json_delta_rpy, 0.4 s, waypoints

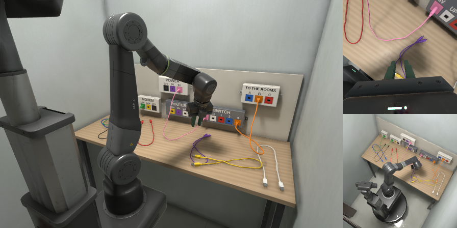R 450 -142 143, 23 23 -95, 70 -72 -1, 24. Base. Camera -345 -433 555, 81 43 -39, 46 -89 -2

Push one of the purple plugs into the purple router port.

{"arm": {"position": {"x": -32.4, "y": -36.5, "z": -77.1}, "rotation": {"roll": -1.9, "pitch": 1.5, "yaw": 8.0}}, "base": {"forward": 0.1, "left": 0.0, "turn_left": 0.0}}
